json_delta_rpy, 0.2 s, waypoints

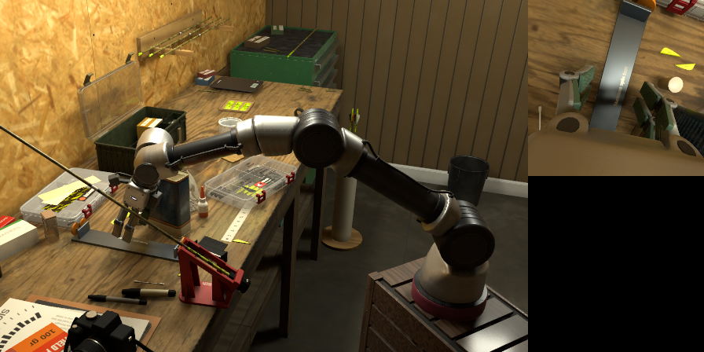R 922 -559 64, 25 -24 -94, -70 -71 0, 76. Camera 1215 691 852, -43 -78 -46, -88 47 2

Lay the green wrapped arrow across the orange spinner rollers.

{"arm": {"position": {"x": 2.2, "y": 5.8, "z": 51.9}, "rotation": {"roll": -1.1, "pitch": -1.3, "yaw": 0.5}, "grip": 0.58}}
